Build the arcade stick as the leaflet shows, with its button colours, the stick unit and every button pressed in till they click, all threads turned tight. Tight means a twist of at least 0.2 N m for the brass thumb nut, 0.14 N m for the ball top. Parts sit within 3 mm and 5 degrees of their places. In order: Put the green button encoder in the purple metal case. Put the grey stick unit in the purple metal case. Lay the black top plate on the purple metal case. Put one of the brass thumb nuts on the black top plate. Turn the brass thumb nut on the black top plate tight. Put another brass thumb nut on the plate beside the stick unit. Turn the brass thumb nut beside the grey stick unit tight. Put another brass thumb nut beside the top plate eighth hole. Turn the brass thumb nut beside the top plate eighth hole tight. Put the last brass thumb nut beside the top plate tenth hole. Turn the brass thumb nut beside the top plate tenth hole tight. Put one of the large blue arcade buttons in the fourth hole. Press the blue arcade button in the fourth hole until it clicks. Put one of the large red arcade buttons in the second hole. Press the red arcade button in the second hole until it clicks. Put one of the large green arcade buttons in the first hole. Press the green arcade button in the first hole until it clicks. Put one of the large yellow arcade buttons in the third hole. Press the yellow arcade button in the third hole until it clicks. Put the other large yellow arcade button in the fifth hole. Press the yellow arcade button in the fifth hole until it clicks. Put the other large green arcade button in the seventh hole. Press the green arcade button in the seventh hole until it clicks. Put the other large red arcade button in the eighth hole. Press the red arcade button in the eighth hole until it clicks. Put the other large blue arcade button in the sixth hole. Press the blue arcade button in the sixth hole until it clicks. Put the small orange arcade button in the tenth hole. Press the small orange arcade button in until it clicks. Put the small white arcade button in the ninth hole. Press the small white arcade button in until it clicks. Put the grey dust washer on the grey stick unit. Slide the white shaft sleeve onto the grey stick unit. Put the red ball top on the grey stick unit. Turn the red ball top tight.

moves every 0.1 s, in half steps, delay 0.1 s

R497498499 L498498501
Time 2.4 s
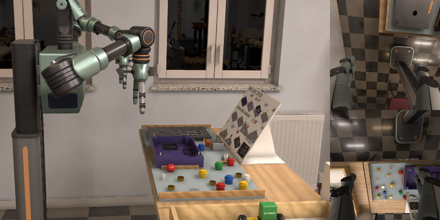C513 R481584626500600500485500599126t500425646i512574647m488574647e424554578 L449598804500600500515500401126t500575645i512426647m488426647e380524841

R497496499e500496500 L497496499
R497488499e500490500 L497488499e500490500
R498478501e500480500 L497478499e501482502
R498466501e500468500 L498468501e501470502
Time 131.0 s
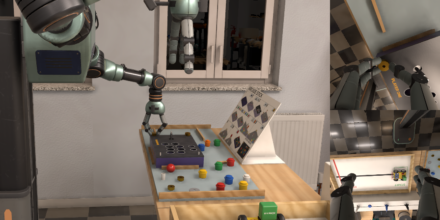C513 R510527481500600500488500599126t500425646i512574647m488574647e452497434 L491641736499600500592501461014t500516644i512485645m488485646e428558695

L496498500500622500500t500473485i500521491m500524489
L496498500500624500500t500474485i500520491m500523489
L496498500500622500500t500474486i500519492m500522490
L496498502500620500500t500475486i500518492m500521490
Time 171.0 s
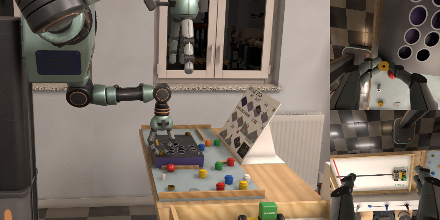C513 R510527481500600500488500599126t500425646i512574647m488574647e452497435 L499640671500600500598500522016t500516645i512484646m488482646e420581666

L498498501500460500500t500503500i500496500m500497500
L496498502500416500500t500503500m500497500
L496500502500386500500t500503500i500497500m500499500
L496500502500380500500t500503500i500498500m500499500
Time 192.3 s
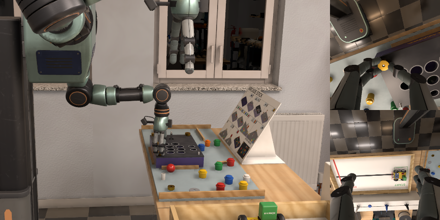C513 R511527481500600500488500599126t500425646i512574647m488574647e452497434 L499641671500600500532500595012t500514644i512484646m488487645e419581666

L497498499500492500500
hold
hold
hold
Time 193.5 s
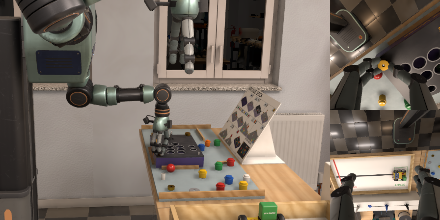C513 R511527481500600500488500599126t500425646i512574647m488574647e452497434 L500641671500600500552500586012t500514644i512483646m488487645e420581666

hold
L496496500t500484493i500515495m500511496
Lt500501500i500501500m500501500
L498496501500500500500t500501500i500499500m500499500
L496496502t500502500i500498500m500497500
L496496502t500502500i500497500m500496500
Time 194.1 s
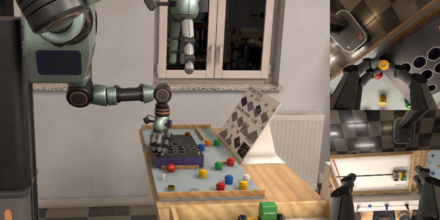C513 R511527481500600500488500599126t500425646i512574647m488574647e452497434 L500641671500600500552500585016t500517645i512481647m488486646e420581666

L496494500500498500500t500508500i500493500m500490500
L493480495500482500500t500517500i500486500m500481500
L489466488500458500500t500515501i500489500m500482500
L482468476500428500500t500509500m500490500
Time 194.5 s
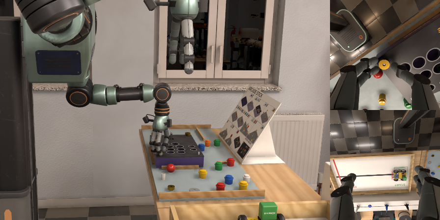C513 R510527481500600500488500599126t500425646i512574647m488574647e452497434 L499639670500600500548500588032t500525645i512474647m488477646e420581667

L477480467500402500500t500503500
L475492463500392500500m500501500
L476496465500388500500
L475500463500388500500
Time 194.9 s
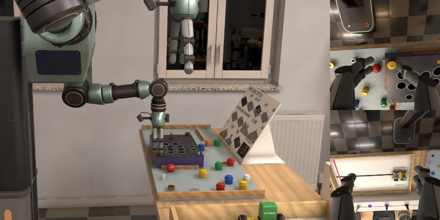C513 R510527481500600500488500599126t500425646i512574647m488574647e452497435 L495635665500600500489500599050t500534645i512467647m488466646e416582665

L476502465500390500500
L476504465500388500500
L476504465500388500500
L476504465500390500500
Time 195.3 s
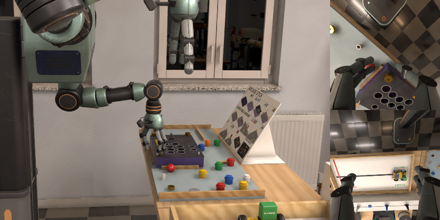C513 R510527481500600500488500599126t500425646i512574647m488574647e452496435 L491635657500600501421500562050t500534645i512467647m488467646e412584657

L476504465499388498500
L476506465499386498500
L478506469500394500500
L484504479500432500500
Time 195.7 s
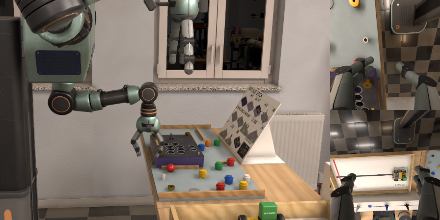C513 R510527481500600500488500599126t500425646i512574647m488574647e452496435 L487636650500600500401500489050t500534645i512467647m488467646e407586648

L493500492500474500500
hold
hold
B501499500
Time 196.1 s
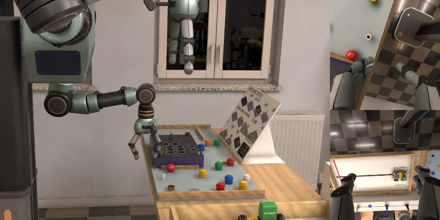C513 R510528481500600500488500599126t500425646i512574647m488574647e452496435 L485637647500600501409500459050t500534645i512467647m488467646e406586643

B504493500
B511481500
B520467500
B527455499
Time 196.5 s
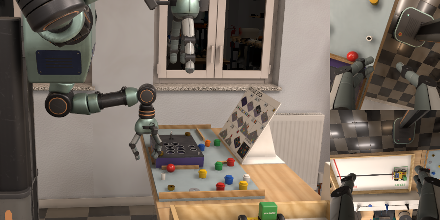C513 R511527480500600499488501599126t500425646i512574647m488574647e454496432 L486637645500600500409500459050t500534645i512467647m488467646e408586641

B530449499
B531449499
L502498499500500500500 B528454500
L493500508 B523462500
